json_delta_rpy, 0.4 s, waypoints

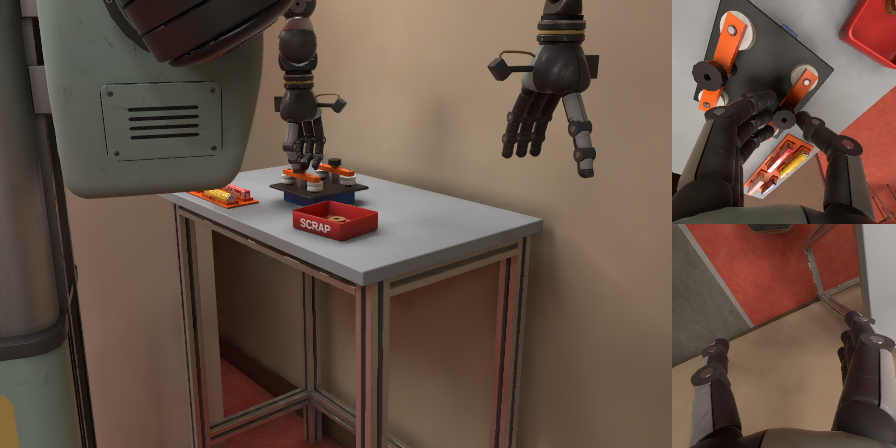R 563 61 183, 0 0 -100, 0 100 0, 126, tips 0 -75 145, 23 74 147, 0 74 147, -23 74 147. L 342 589 91, 1 0 -100, -64 -77 0, 24, tips 0 22 145, 23 -17 147, 0 -20 147, -23 -18 146. Base. Camera 24 -720 353, 27 92 -28, 96 -29 -1

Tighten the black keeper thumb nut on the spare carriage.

{"right": {"position": {"x": -0.3, "y": -0.1, "z": 0.1}, "rotation": {"roll": -0.1, "pitch": 0.0, "yaw": 0.0}}, "left": {"position": {"x": -0.5, "y": 0.6, "z": 0.0}, "rotation": {"roll": 0.2, "pitch": 0.2, "yaw": -51.2}, "grip": 0.05, "thumb": {"thumb_x": 0.0, "thumb_y": -28.5, "thumb_z": -12.9}, "index": {"index_x": 0.0, "index_y": 13.2, "index_z": -5.3}, "middle": {"middle_x": 0.0, "middle_y": 18.0, "middle_z": -7.7}, "ring": {"ring_x": 0.0, "ring_y": 12.6, "ring_z": -5.6}}, "base": {"forward": -0.1, "left": -0.1, "turn_left": 0.0}}
